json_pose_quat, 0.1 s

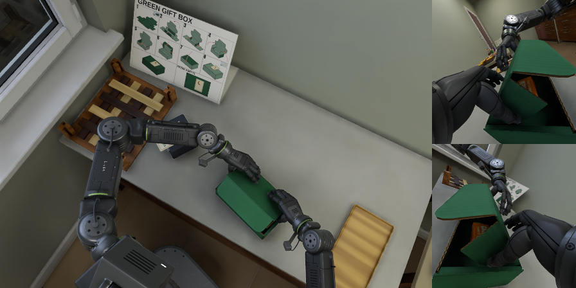R 515 -73 110, -8 42 -90, 42 84 35, 78, tips 13 -4 104, 18 86 105, 4 86 106, -11 86 102, -23 85 87. L 517 71 109, -8 -42 -90, -41 84 -35, 78, tips 13 5 104, 18 -86 105, 3 -86 105, -11 -86 103, -23 -84 88. Base. Camera 190 -124 1316, 27 27 -93, 71 -70 0
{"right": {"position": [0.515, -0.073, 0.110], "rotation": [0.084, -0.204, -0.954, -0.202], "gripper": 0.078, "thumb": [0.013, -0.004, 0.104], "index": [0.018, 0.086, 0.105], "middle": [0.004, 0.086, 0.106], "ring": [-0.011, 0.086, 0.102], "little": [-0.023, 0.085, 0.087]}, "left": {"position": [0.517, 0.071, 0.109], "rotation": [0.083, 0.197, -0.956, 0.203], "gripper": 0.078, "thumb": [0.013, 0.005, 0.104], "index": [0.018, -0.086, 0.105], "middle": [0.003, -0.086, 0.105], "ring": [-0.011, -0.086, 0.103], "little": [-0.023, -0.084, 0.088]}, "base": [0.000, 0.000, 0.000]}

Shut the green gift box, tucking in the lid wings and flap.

{"right": {"position": [0.515, -0.074, 0.112], "rotation": [0.084, -0.205, -0.955, -0.200], "gripper": 0.073, "thumb": [0.012, -0.003, 0.104], "index": [0.017, 0.081, 0.107], "middle": [0.004, 0.085, 0.105], "little": [-0.024, 0.085, 0.087]}, "left": {"position": [0.518, 0.071, 0.109], "rotation": [0.083, 0.197, -0.956, 0.201], "gripper": 0.074, "thumb": [0.013, 0.003, 0.105], "index": [0.017, -0.082, 0.106], "ring": [-0.011, -0.085, 0.103], "little": [-0.023, -0.085, 0.087]}}
